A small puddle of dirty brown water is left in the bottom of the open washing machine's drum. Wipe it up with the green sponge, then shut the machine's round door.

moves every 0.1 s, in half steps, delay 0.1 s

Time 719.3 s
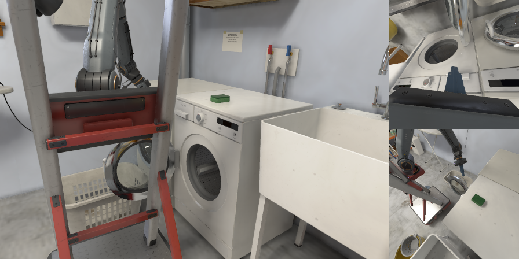C519 R448596613558581510483500599000e412454543

R408554509500514502500
R408554509500512500500
R408554509500512500500
R408556508500512502500
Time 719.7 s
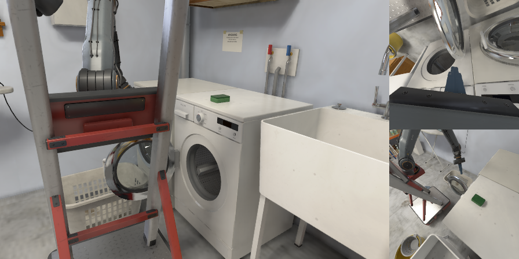C519 R428607615559581504493500600000e400463554

R409558507500514502500
R413560504500514502500
R415564502500512502500
R418566497500512500500
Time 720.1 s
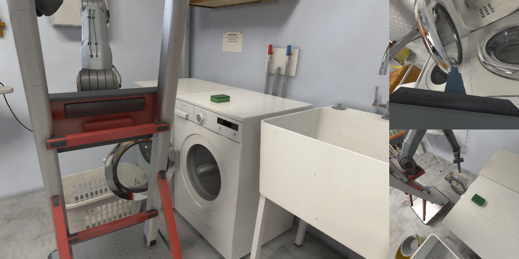C519 R409620616559581498503500600000e388476562

R419570493500514500500
R425572483500514502500
R431576476500514502500
R441578465500514500500
